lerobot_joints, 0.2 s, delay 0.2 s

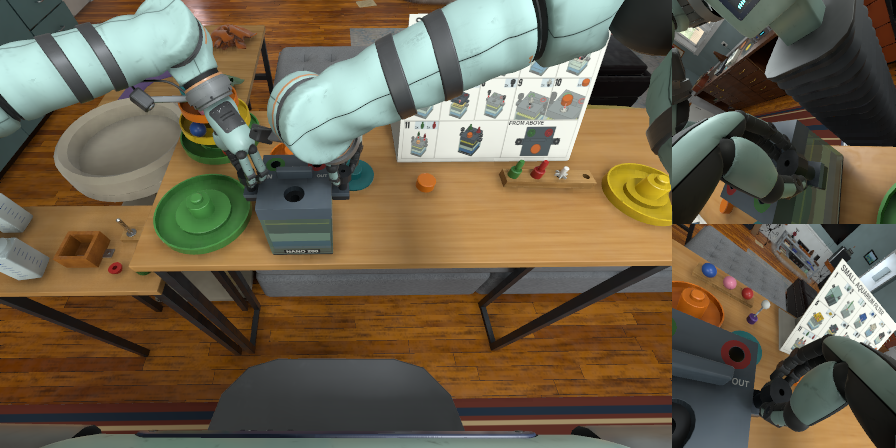R joints 110 29 -99 107 106 -103 163, 435 -10 173, 0 1 -100, 88 -48 0, 22, tips 12 20 104, 20 53 105, 5 55 105. L joints 78 55 -71 88 158 -101 -56, 433 148 171, 0 0 -100, 67 74 0, 21, tips 12 -23 105, 20 -58 105, 4 -56 106. Torso joints 355. Base. Head 0 54. Camera 84 1 548, 55 0 -83, 0 -100 0
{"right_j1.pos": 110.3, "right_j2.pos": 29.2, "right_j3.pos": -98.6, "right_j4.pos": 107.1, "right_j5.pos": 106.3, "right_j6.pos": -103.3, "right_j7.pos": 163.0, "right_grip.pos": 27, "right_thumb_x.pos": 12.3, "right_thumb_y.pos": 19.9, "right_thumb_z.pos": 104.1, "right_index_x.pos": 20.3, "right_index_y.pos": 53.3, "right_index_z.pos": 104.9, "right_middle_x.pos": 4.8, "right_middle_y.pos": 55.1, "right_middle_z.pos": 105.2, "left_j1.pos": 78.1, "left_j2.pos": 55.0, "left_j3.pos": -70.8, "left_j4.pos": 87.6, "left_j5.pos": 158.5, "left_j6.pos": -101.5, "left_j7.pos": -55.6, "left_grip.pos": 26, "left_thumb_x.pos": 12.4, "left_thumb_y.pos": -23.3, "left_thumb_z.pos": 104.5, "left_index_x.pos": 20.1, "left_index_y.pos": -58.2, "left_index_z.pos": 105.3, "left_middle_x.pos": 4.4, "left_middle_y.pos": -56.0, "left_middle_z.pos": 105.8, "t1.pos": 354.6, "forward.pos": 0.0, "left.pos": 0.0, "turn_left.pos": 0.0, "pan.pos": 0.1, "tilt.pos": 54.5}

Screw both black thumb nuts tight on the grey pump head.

{"right_j1.pos": 110.1, "right_j2.pos": 29.2, "right_j3.pos": -98.5, "right_j4.pos": 107.2, "right_j5.pos": 105.9, "right_j6.pos": -103.2, "right_j7.pos": 162.6, "right_grip.pos": 24, "right_thumb_x.pos": 12.2, "right_thumb_y.pos": 20.1, "right_thumb_z.pos": 104.2, "right_index_x.pos": 20.1, "right_index_y.pos": 53.3, "right_index_z.pos": 104.9, "right_middle_x.pos": 4.8, "right_middle_y.pos": 54.5, "right_middle_z.pos": 105.1, "left_j1.pos": 77.8, "left_j2.pos": 55.6, "left_j3.pos": -70.7, "left_j4.pos": 88.2, "left_j5.pos": 158.0, "left_j6.pos": -100.4, "left_j7.pos": -55.1, "left_grip.pos": 9, "left_thumb_x.pos": 12.2, "left_thumb_y.pos": -24.7, "left_thumb_z.pos": 104.0, "left_index_x.pos": 20.1, "left_index_y.pos": -57.5, "left_index_z.pos": 104.7, "left_middle_x.pos": 4.4, "left_middle_y.pos": -55.0, "left_middle_z.pos": 105.3, "t1.pos": 355.0, "forward.pos": 0.0, "left.pos": 0.1, "turn_left.pos": 0.0, "pan.pos": -0.1, "tilt.pos": 54.4}
